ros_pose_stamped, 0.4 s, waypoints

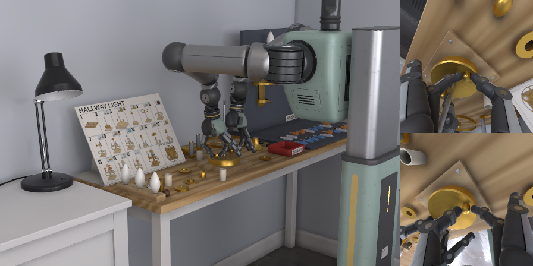R 504 -74 64, 1 16 -99, -49 -86 -14, 16, tips 0 -18 144, 23 86 142, 0 16 147, -23 86 142. L 504 22 62, 1 -17 -99, 80 59 -9, 15, tips 0 18 145, 23 -88 141, 0 -15 145, -23 -88 141. Base. Camera -854 1641 630, 65 -73 -23, -75 -66 0
right_pose: {position: {x: 0.5037, y: -0.0739, z: 0.0641}, orientation: {x: -0.964, y: 0.255, z: 0.016, w: 0.079}}
right_gripper: {position: 0.0158}
right_thumb: {thumb_x: 0.0000, thumb_y: -0.0180, thumb_z: 0.1439}
right_index: {index_x: 0.0230, index_y: 0.0860, index_z: 0.1420}
right_middle: {middle_x: 0.0000, middle_y: 0.0155, middle_z: 0.1466}
right_ring: {ring_x: -0.0230, ring_y: 0.0860, ring_z: 0.1420}
left_pose: {position: {x: 0.5042, y: 0.0215, z: 0.0621}, orientation: {x: 0.446, y: 0.891, z: -0.073, w: 0.042}}
left_gripper: {position: 0.0153}
left_thumb: {thumb_x: 0.0000, thumb_y: 0.0182, thumb_z: 0.1451}
left_index: {index_x: 0.0230, index_y: -0.0879, index_z: 0.1407}
left_middle: {middle_x: 0.0000, middle_y: -0.0148, middle_z: 0.1451}
left_ring: {ring_x: -0.0230, ring_y: -0.0879, ring_z: 0.1407}
base: {forward: 0.0000, left: 0.0000, turn_left: 0.000}

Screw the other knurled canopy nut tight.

right_pose: {position: {x: 0.5045, y: -0.0744, z: 0.0637}, orientation: {x: -0.963, y: 0.257, z: 0.016, w: 0.079}}
right_gripper: {position: 0.0148}
right_thumb: {thumb_x: 0.0000, thumb_y: -0.0174, thumb_z: 0.1441}
right_index: {index_x: 0.0230, index_y: 0.1020, index_z: 0.1290}
right_middle: {middle_x: 0.0000, middle_y: 0.0125, middle_z: 0.1456}
right_ring: {ring_x: -0.0230, ring_y: 0.1020, ring_z: 0.1290}
left_pose: {position: {x: 0.5044, y: 0.0208, z: 0.0622}, orientation: {x: 0.448, y: 0.890, z: -0.073, w: 0.041}}
left_gripper: {position: 0.0113}
left_thumb: {thumb_x: 0.0000, thumb_y: 0.0142, thumb_z: 0.1451}
left_index: {index_x: 0.0230, index_y: -0.1029, index_z: 0.1287}
left_middle: {middle_x: 0.0000, middle_y: -0.0128, middle_z: 0.1471}
left_ring: {ring_x: -0.0230, ring_y: -0.1029, ring_z: 0.1287}
base: {forward: 0.0000, left: 0.0001, turn_left: 0.000}
